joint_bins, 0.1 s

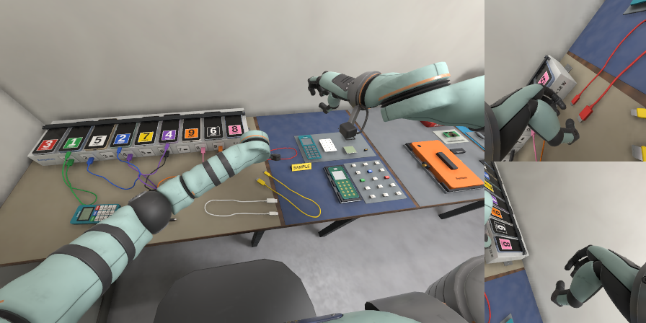R joints 83 100 -69 137 56 -53 72, 500 -261 1065, 48 -8 -88, 82 41 41, 13, tips 14 21 91, 15 58 91, 5 36 62. L joints 62 -1 -51 72 41 -111 100, 530 -86 807, 0 11 -99, -100 -4 0, 12, tips 14 -22 91, 14 -57 92, 5 -37 63. Torso joints 217. Base. Head -9 46. Camera 153 -14 1329, 57 -10 -82, -15 -99 2

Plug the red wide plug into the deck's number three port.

128 128 128 128 128 128 128 44 128 128 128 128 128 128 128 128 128 128 128 128 126 128 129 127 39 128 128 128 128 128 128 128 128 128 128 128 128 128 128 128
